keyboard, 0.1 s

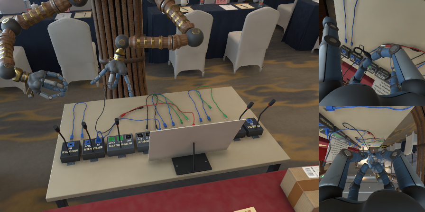R -541 742 1157, 86 48 17, 20 -62 76, 38, tips 0 -29 179, 29 0 179, 0 28 179, -28 0 179. L -281 784 1223, -26 91 -31, 16 36 92, 4, tips 0 11 162, 126 0 173, -1 -13 162, -121 0 176. Base. Camera 965, 0 60 80, 100 0 0

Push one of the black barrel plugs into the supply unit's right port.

R> d16 f2 w5 l2 L> d1 i2 q2 j3 x4
